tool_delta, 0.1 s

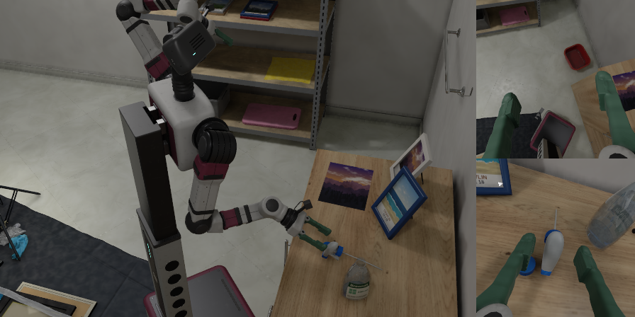R 243 1292 1106, 84 45 -29, -32 -1 -95, 54. L -109 883 1713, 41 80 45, 90 -27 -35, 100. Camera 2242, -2 65 76, 100 3 0

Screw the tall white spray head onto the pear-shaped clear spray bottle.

R488500530501515500500 L500501500500500500500
